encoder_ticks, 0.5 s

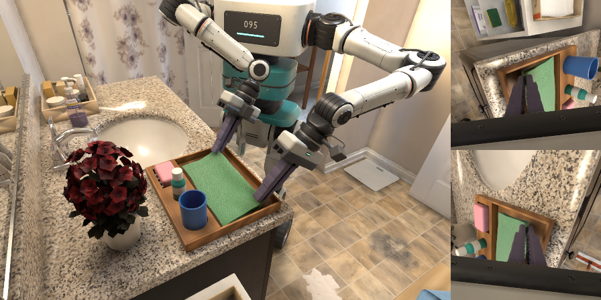R joints 107 -14 -118 93 -104 81 49, 465 51 40, 56 -23 -80, -68 42 -60, 5. L joints 76 61 -85 97 -93 47 -90, 584 242 39, 46 -40 -80, 68 -42 60, 5. Torso joints 395. Base. Camera 1049 395 514, -72 -39 -57, -48 88 0
3267,1894,711,3107,862,2967,2603,5,2914,2742,1084,3147,989,2583,1026,5,395,0,0,2048

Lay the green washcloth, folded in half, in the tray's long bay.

3250,1888,714,3107,845,2982,2615,20,2904,2755,1082,3159,983,2566,1025,20,395,0,0,2048
